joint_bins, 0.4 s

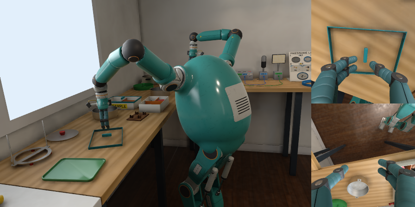R joints 21 127 9 107 -54 83 95, 398 -388 244, 8 3 -100, -34 94 0, 70, tips 0 -44 146, 12 43 147, -12 43 147. L joints 68 136 -76 124 -67 60 -34, 256 520 78, -1 -1 -100, 80 -59 0, 28, tips 0 23 145, 12 -22 146, -12 -22 146. Torso joints 436. Base. Camera -839 1177 507, 71 -66 -26, -69 -72 -7

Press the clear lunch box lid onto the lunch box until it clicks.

128 128 128 128 128 128 128 141 128 128 128 128 128 128 128 128 128 123 118 127 127 119 121 136 56 128 128 128 128 128 128 128 128 128 128 128 128 128
